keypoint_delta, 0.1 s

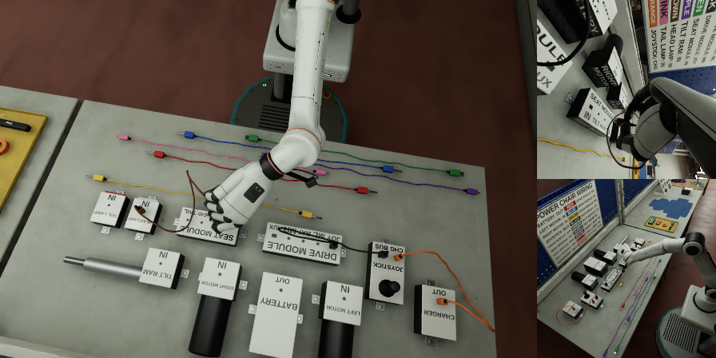R -125 820 254, -65 74 17, -39 -13 -91, 0, tips 25 51 154, 27 82 156, 9 64 89, -14 61 79, -31 59 72. Base. Camera 1790, 1 93 37, 100 -1 0

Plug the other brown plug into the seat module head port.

R487511486471469503475470511t502515492i502485492m500500500r500500500l501500500 B500500500
